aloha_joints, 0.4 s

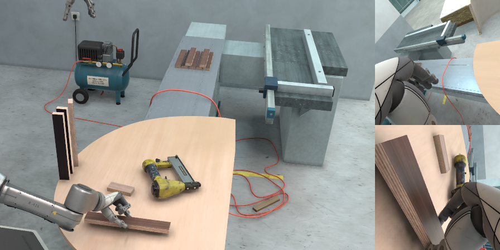R joints -30 51 17 70 -57 39 43, 345 -737 903, 45 -45 -77, 70 71 -1, 20, tips 14 24 134, 16 74 135, 7 47 71, -11 44 63. L joints 107 40 -59 97 -103 101 -103, 544 -28 1415, 0 0 -100, -100 0 0, 104, tips 9 10 133, 25 -112 135, 6 -113 135, -11 -113 131. Torso joints 887. Camera -252 -1803 1986, 54 68 -49, 80 -60 4
[1.860, 0.706, -1.029, 1.699, -1.791, 1.759, -1.796, 1.00, 0.009, 0.010, 0.133, 0.025, -0.112, 0.135, 0.006, -0.113, 0.135, -0.011, -0.113, 0.131, -0.522, 0.897, 0.293, 1.220, -0.995, 0.683, 0.749, 0.19, 0.014, 0.024, 0.134, 0.016, 0.074, 0.135, 0.007, 0.047, 0.071, -0.011, 0.044, 0.063, 0.887]

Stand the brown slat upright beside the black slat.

[1.860, 0.706, -1.029, 1.699, -1.792, 1.759, -1.797, 1.00, 0.009, 0.010, 0.133, 0.025, -0.112, 0.135, 0.006, -0.113, 0.135, -0.011, -0.113, 0.131, -0.589, 0.960, 0.324, 1.306, -0.985, 0.668, 0.833, 0.05, 0.018, 0.067, 0.116, 0.024, 0.031, 0.114, 0.007, 0.048, 0.068, -0.011, 0.047, 0.060, 0.887]
